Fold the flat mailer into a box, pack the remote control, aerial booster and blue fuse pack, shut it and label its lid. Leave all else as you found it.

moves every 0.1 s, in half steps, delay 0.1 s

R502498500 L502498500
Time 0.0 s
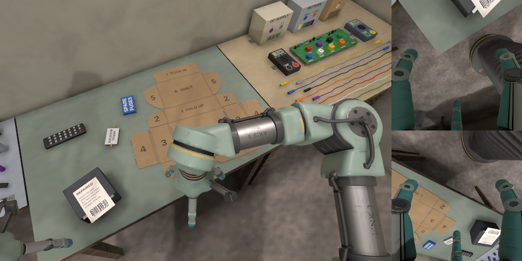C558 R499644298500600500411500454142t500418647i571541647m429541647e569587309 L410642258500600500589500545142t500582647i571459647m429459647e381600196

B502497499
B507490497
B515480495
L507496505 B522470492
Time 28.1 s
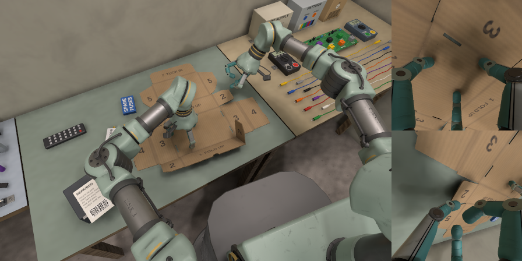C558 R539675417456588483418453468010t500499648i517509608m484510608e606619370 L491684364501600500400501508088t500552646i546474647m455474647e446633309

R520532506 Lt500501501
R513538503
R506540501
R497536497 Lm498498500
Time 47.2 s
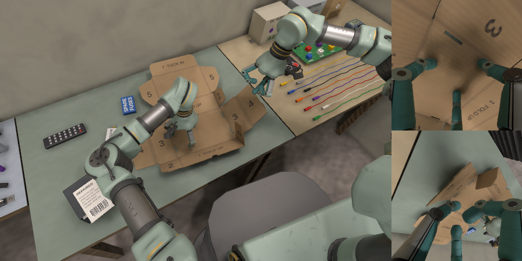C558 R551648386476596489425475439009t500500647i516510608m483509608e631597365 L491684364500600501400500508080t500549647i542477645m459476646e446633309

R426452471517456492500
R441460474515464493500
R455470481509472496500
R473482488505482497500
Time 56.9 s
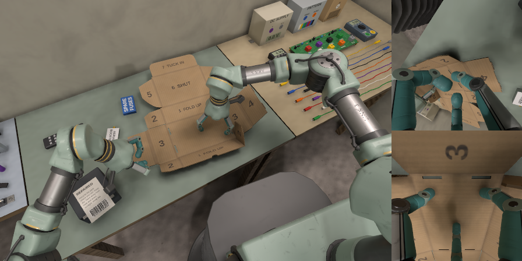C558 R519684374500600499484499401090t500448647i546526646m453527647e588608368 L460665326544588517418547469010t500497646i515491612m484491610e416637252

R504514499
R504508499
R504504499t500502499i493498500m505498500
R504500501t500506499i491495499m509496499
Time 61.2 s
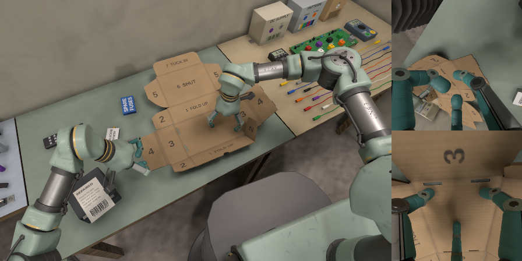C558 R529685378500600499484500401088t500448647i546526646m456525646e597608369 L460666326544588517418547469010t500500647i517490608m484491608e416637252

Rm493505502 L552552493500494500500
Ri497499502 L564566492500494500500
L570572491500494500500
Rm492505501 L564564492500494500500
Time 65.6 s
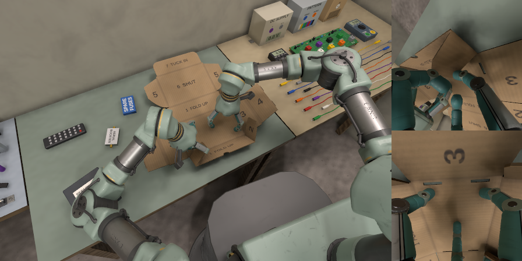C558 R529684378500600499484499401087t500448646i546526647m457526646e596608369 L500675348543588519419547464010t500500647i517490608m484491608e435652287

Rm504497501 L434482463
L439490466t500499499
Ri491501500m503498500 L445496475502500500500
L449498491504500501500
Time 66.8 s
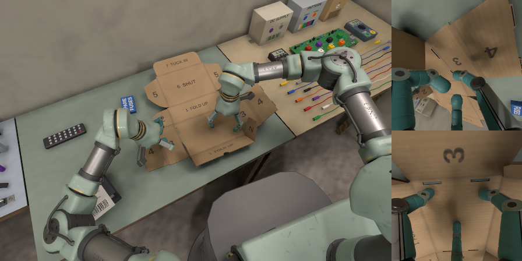C558 R529684378500600499484499401086t500447646i543527646m457525646e597608369 L469676356538587532416547471010t500500647i517490608m484491608e426646275

Ri497499501m497500501 L412520591525498511500
L425516578521498510500
Ri498499501m496501501 L439514565518498508500
Ri498498501 L453514556514500507500
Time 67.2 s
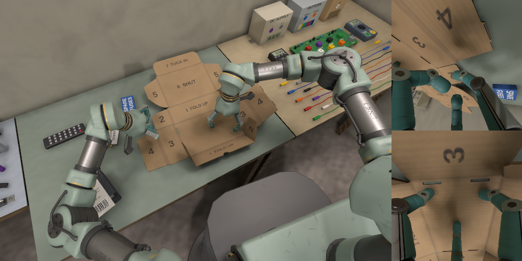C558 R529684378500600499484499401086t500447646i543527646m457525646e597608369 L456679370533584542414546477010t500500647i517490608m484491608e427647278

Ri499498501m495501501 L468520548511500506500
L487526542507500505500
Ri500498501m494502501 L503528534
Rm493502501 L521526528
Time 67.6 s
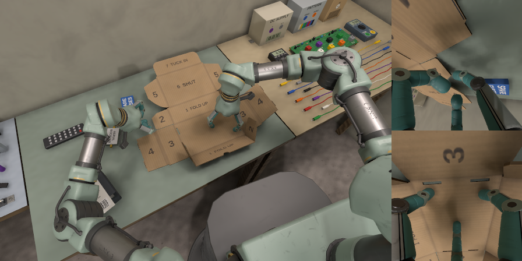C558 R529684378500600499484499401086t500447646i543527646m457525646e597608369 L452682377531583546413545479010t500500647i517490608m484491608e430648281

Ri501498501 L530520524
Rm492502501 L535512521
Ri502498501 L537504518
Ri502497501m491503501 L532500515
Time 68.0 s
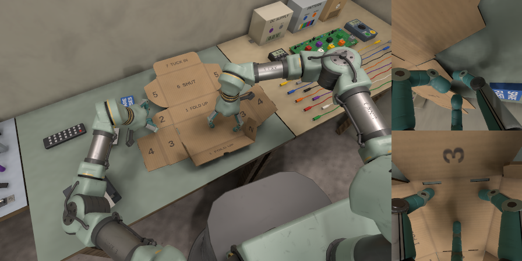C558 R529684378500600499484499401086t500447646i543527646m457525646e597608369 L457685381531583546413544479009t500500647i517490608m484491608e433650284

Ri503497501 L529496512
Rm490503501 L524492507
Ri504497501 L519488502
Rm489504501 L514482499
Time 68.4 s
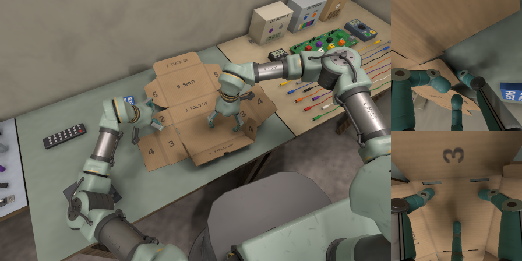C558 R529684378500600499484499401087t500447646i543527646m456525647e597608369 L460685382531583546413544479010t500500647i517490608m484491608e434650286

Ri504497501 L511476495
Ri505497501 L512470491
L517464486
Ri505497501m493502500 L525458482
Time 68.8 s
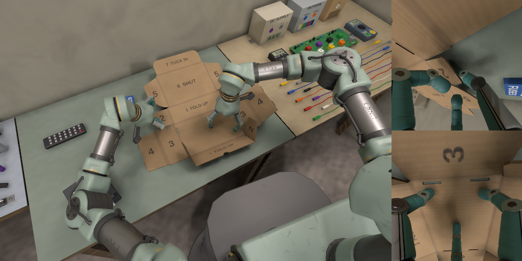C558 R529684378500600499484499401090t500447646i544526647m453527647e597608369 L462681381531583547413544479010t500501647i517490608m484491608e433649286

Ri505497501 L534456478
Ri506497501m495501500 L544460476
R506518501t500501500m496501500 L556468477t500498499
Rm498501500 L568474483500500500500
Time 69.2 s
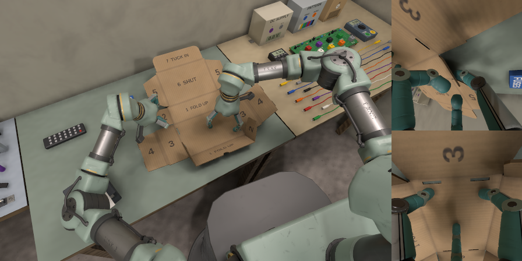C558 R528684378500600499484499401091t500447646i544526647m450528647e597608369 L467676378531583547413544479010t500501647i517490608m484491608e432647286

Rm499500500 L576482491t500497499
Ri506497501 L583492504
Rm500499500 L583506512
Rm501499501 L577520522
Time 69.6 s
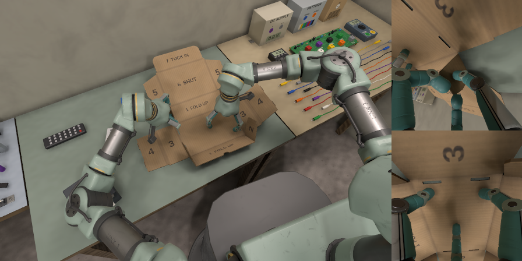C558 R528684378500600499484499401091t500447646i545526646m450528646e596608369 L478673377531583547413544479010t500500647i517490608m484491608e434648288

Ri507497501m502499501 L565530525
Rm503498501 L553534525t500499499
Rm503498501 L537528520
Rt500501501m504498501 L521518514
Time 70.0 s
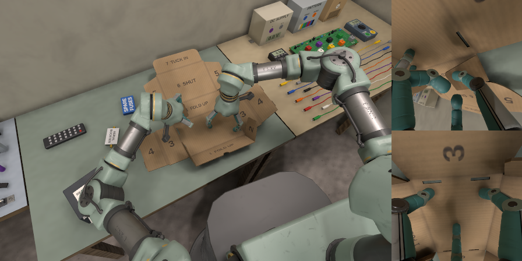C558 R528684378500600499484499401091t500447646i545526646m451528646e596608369 L488678381531583547413544479011t500498646i517490608m484491608e440651294

Ri506498501 Lt500501500
Rm505497501
Lt500502501
Rm506497501
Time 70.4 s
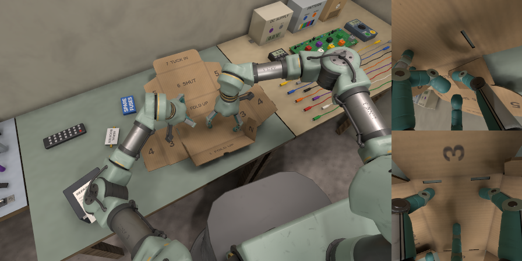C558 R528684378500600499484499401091t500448647i545526647m451528647e596608369 L490679382531583547413544479011t500498645i517490608m484491608e441652295

hold
Rt500501500m507496501 L495490497t500502501
Rm508496500 L486478493
Rt500500499m508495500 L469464488t500502501
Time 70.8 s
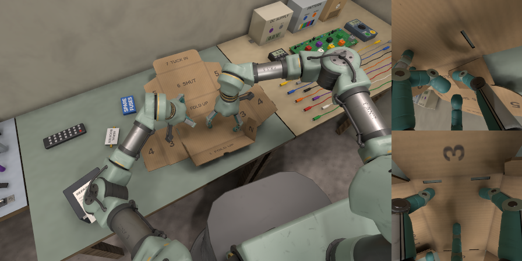C558 R528684378500600499484499401091t500448647i546526647m452528647e596608369 L489678381531583547413544479010t500500646i517490608m484491608e441652295

Rm509495500 L455458483t500502501
L440464480
Rm507496500 L432476478t500501501
Rm507496500 L425488476t500499500
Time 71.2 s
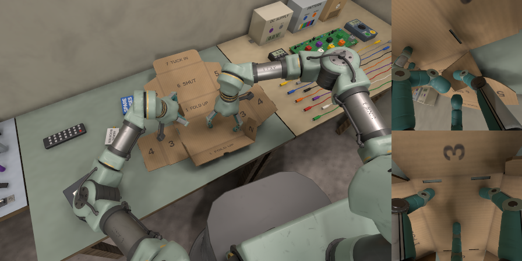C558 R528684378500600499484499401089t500448646i546526647m454526647e596608369 L482673379531583547413544479010t500501647i517490608m484491608e437649292

L420496471498500498500
L421502458493500497500
L427506447487500495500
L432512433480500492500
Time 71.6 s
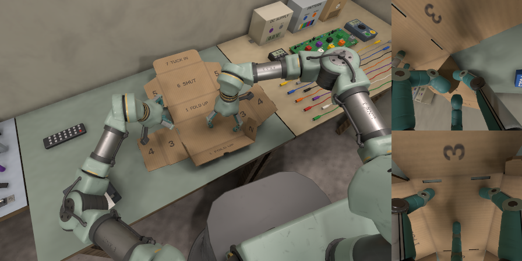C558 R528684378500600499484499401088t500448646i546526647m456525646e596608369 L469673374532583545413545478010t500500647i517490608m484491608e431647285

Rt500499501i504499501m505498501 L432514425477500491500
L428518414473500488500
Rm504498501 L424518406471500488500
L426518406470500486500
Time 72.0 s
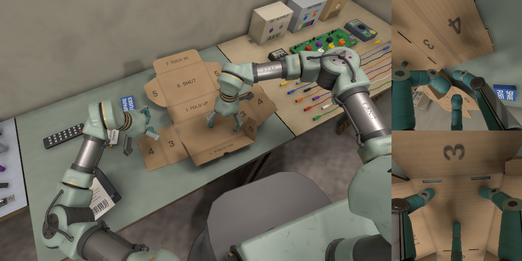C558 R528684378500600499484499401088t500448647i546526647m456525647e596608369 L457676360537587533416546472010t500500647i517490608m484491608e424643274

Rt500499500 L429518411473500488500e474484448
Rm504499501e498506500 L443514429477500489500e483490459
L457510446482500494500
Rm503499500 L477504468489500496500
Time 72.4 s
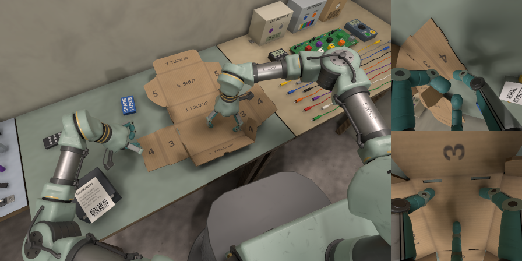C558 R528684378500600499484499401088t500448647i546526647m456525647e596607369 L447679347542588522419548465010t500500647i517490608m484491608e420641266

Rt500499499 L490502484
Ri504499501m503500500
L502498498
Rm503500500
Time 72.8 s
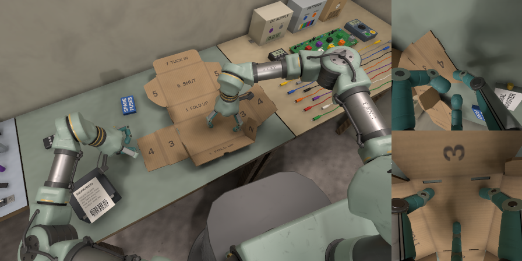C558 R528684378500600499484499401089t500447646i546526647m455526646e596607369 L445680345543588520420547464010t500500647i517490608m484491608e420641265

Rt500500501i504499501
hold
hold
Rt500501500m502499501
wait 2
L506504501
Rm502500501 L507512503
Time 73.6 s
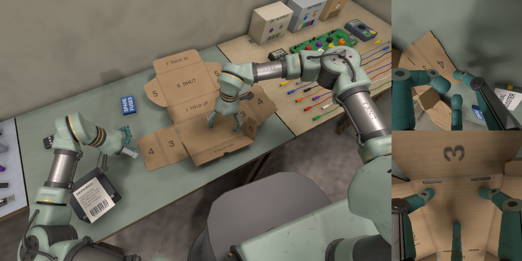C558 R528684378500600499484499401088t500448647i545527647m455526646e596607369 L445679345543588520419547464010t500500647i517490608m484491608e420641265

L509522502
L511526502
L511528502
L511524502
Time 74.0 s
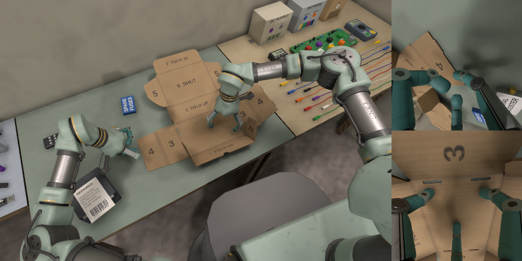C558 R528684378500600499484499401088t500448647i545527647m455526646e596607369 L446682346543588520419547464010t500500647i517490608m484491608e420642265

L515516505
L522508507
L523500509
hold
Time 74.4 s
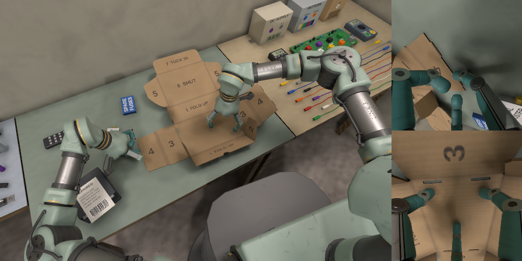C558 R528684378500600499484499401088t500448647i545526647m455526646e596607369 L448686346543588520420547464010t500499647i517490608m484491608e421644265

Ri504498500 L511496504
Rm501500501 L511494504
L511490504
Ri504498501 L511486504
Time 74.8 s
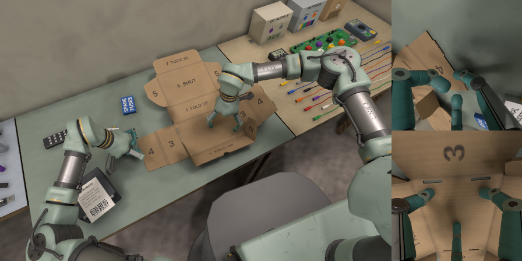C558 R528684378500600499484499401088t500448647i546526646m455526646e596607369 L449685347543588520419547464010t500501647i517490608m484491608e422644266

L509484504
L509480502t500496498
L509476504t500494497
L511472504t500493496
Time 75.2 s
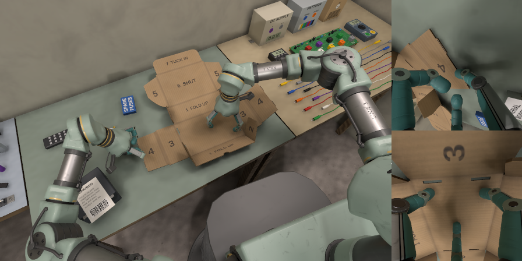C558 R528684378500600499484499401088t500448647i546526646m455526647e596607369 L450683347543588519419547464013t500505649i517490608m484491608e421643267

Rm500501501 L515468505t500492496
L520466506t500491495
L525464509t500491495
Rt500499500m499501501 L529462512t500490494
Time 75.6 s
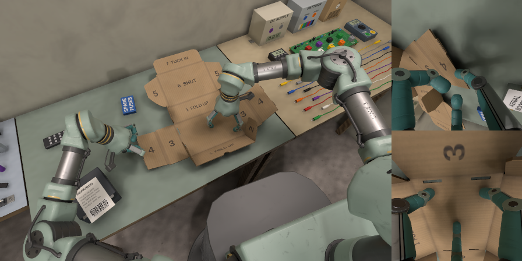C558 R528684378500600499484499401088t500448647i546526646m456526647e597607369 L450679347542588520419547464012t500504649i517490608m484491608e421642267

Ri502499501 L534462515t500490495
Rm498502501 L536466515t500490495
Rm497502501 L531478512
Rt500501500i501499501m497503501 Lt500496498
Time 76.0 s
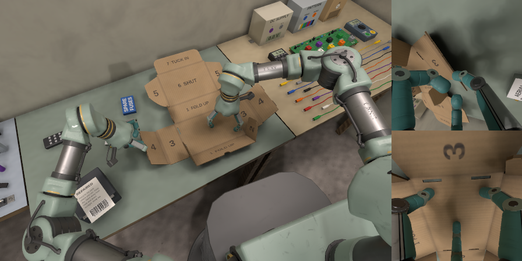C558 R528684378500600499484499401088t500447647i547526646m456525647e597607369 L454673349542588520419547464013t500495644i517490608m484491608e421639271

Rm497503501
Ri501499501m497503501 L509500502
Rm496503501
Lt500502502
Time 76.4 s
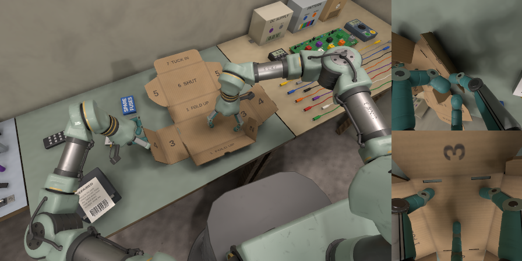C558 R529684378500600499484499401088t500448647i546526646m456525647e597607369 L456672350543588520419547464015t500492642i517490608m484491608e422639271

L504500501t500503502
Ri501499501 L497498497t500504503
Ri500499501m495504501 L486496491t500505504
L477502487t500506504
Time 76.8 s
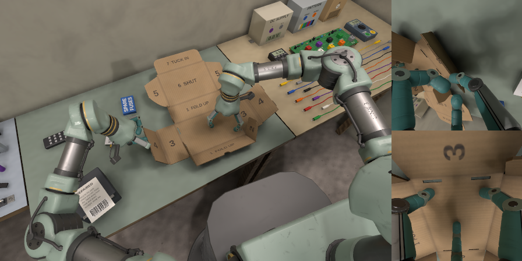C558 R529684378500600499484499401088t500448647i546526646m456525647e597607369 L455672350543588520419547464013t500494644i517490608m484491608e421639271

L470508484t500506503
Rt500499500 L470518484t500503501
L470528486
Rm495504500 L475538489
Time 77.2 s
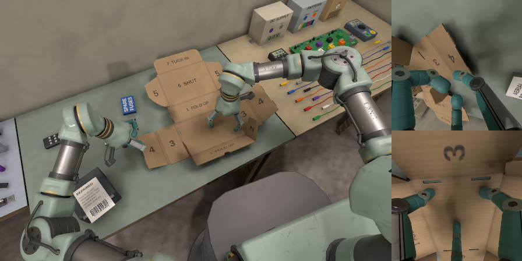C558 R529684378500600499484499401088t500448647i546526647m455526647e597607369 L451673347543588520419547464009t500500647i517490608m484491608e420639268

L477544491
L484544491
L490542494
Rm494504501 L502536500
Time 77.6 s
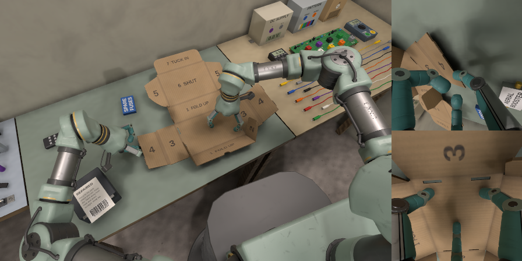C558 R529684378500600499484499401089t500447646i546526646m455526646e596607369 L448680346543588520420547464010t500500647i517490608m484491608e420641266

Rt500501500 L513530505
L525518511
L534510513
L543502517
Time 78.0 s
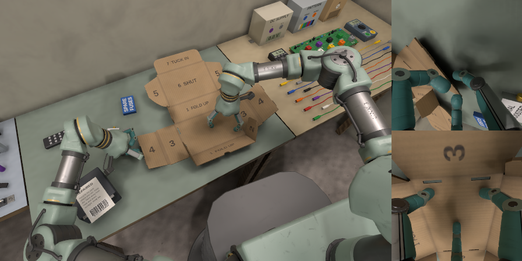C558 R529684378500600499484499401089t500447646i546526646m455526646e596607369 L448685346543588520420547464010t500500647i517490608m484491608e421643265

L548500520
L548496520
L547496518
Rm493504501 L543490511
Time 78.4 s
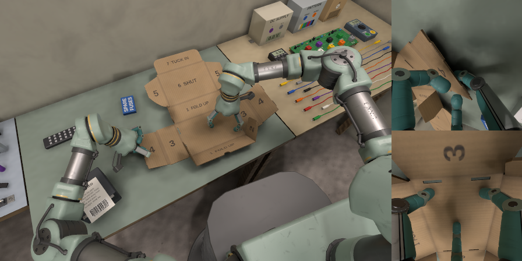C558 R529684378500600499484499401088t500448646i546526646m455526646e596607369 L456685350543588520419547464010t500500647i517490608m484491608e423646270

L541486501
Rm493505501 L535478492
L532474487
Ri500498502 L525468490498500502500
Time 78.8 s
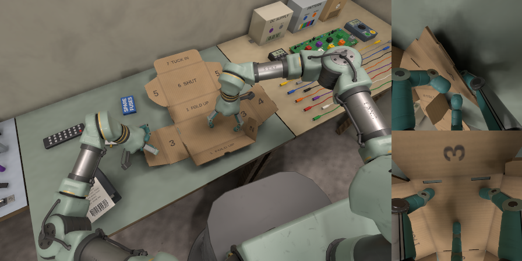C558 R529684378500600499484499401088t500448646i546526646m455526646e596607369 L461684350543588520419547464010t500500647i517490608m484491608e424646271

L521462495495500507500
L521454502493500514500
Ri500499501 L526448507492500518500
L536444513488500529500
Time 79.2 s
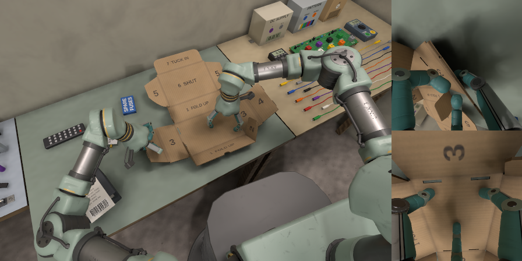C558 R529684378500600499484499401090t500448646i546526647m453527647e596607369 L464679349540590518418544463010t500501648i517490608m484491608e424644273

L545442519484500536500t500497498
Rm497502501 L552442523479500544500
L554446523479500546500
L550454522481500543500t500496498
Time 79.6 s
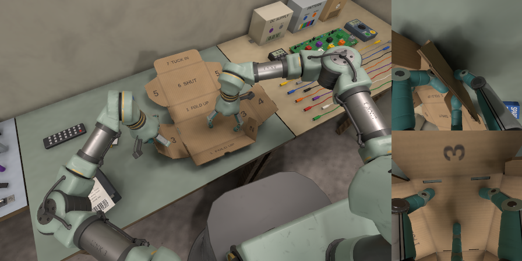C558 R529684378500600499484499401090t500448646i546526647m452528647e596607369 L469671351524596511412527461011t500502648i517490608m484490608e426634284

Rm498501500 L541462518485500534500
L527474510491500523500t500495497
Ri500499500m499501500 Lt500494497
Lm500500501
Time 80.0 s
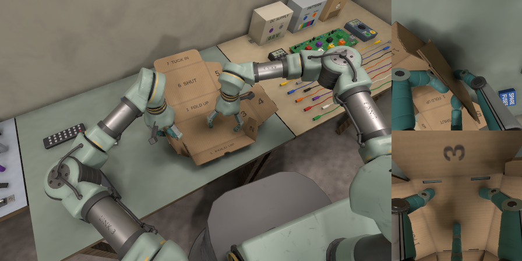C558 R529684378500600499484499401090t500448646i545526647m452528647e596607369 L475665354504600502409505459011t500502647i517490608m484490608e433623297

Rt500499500m500500501 L502496500
Lt500495497
R504518499502500500500m501500501 Li499501501m500501500
Ri499499501m501499501 L498500498501500496500
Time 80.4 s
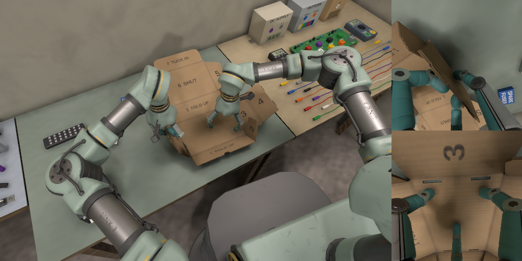C558 R529684378500600499484499401091t500448646i546526646m452528646e596607369 L476664354502600502409503459010t500501647i517490608m484490609e433621299

Rm502499501 L491504496504500491500t500495497
L477510491508500480500
Rm502499501 L464516484513500468500t500495497
Rm503498501 L454520479516500462500
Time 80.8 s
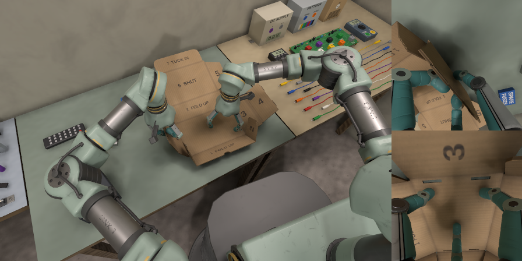C558 R529685378500600499484499401091t500448646i546526646m453528646e596607369 L474665353508600504409509459009t500500647i516491609m484491608e430626294

L450520476518500459500
L450516476518500461500i501500499
R506518499t500500501i498500502m504498501 L450510478517500466500t500496498
L450500476516500470500e477540425
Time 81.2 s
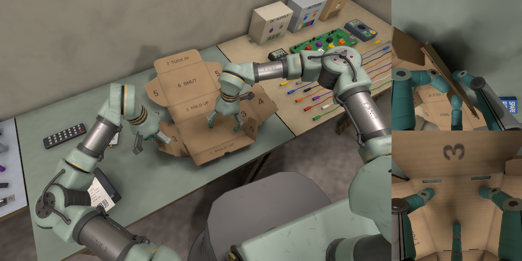C558 R529684378500600499484499401091t500447646i546526646m453527647e596607369 L467668350529595513413532462010t500499646i516490609m484491609e424635279

Ri497500502m504497501 L445488475511500475500t500497499
L445478473508500480500t500499500m499500499
Ri497501501 L445472475507498484500t500503501
Rm505497501 L452466480505496485500t500504502m500499500
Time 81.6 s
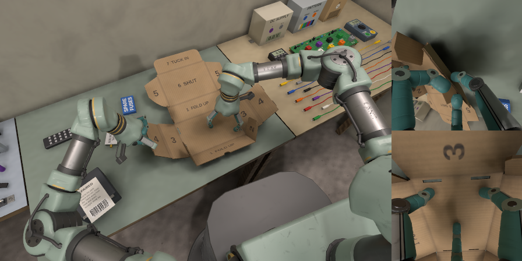C558 R529684378500600499484499401090t500447647i546525647m453527647e596607369 L460667347541589518418545464012t500496645i517491608m483491608e421637272

Rm505497500 L464464487502494483500
Rt500500499m506497500 L479460497500490482500m501500500
L493460506496486482500
Ri496501500m506497500 L505454513495482479500
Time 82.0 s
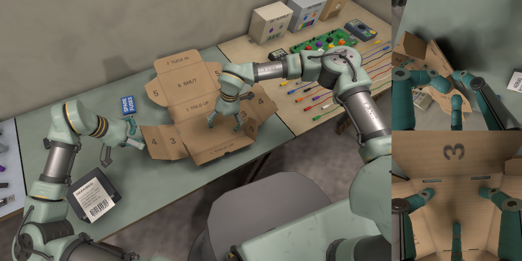C558 R529684378500600499484499401090t500447647i546526647m454527647e596607369 L453662344549584522425553462010t500500647i517491608m483490608e419636266

L515446521492478475500
Ri496502500m506497500 L520438524491474469500
L523432528491472467500
Ri495502501m506496501 L520438526491474469500
